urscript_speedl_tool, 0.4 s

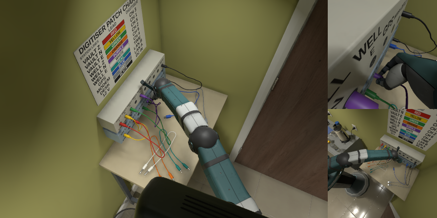R -112 1015 756, -53 84 -13, 41 39 82, 1, tips 13 35 123, 16 57 125, 6 45 63. Base. Camera 2004, -3 82 57, 100 4 0

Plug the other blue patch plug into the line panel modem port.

speedl(in_tool([-0.012, 0.001, -0.005, 0.00, 0.00, 0.01]), a=5)
rq_move(255)
set_thumb([0.000, 0.000, 0.000])
set_index([0.000, 0.000, 0.000])
set_middle([0.000, 0.000, 0.000])
set_base([0.000, 0.000, 0.002])
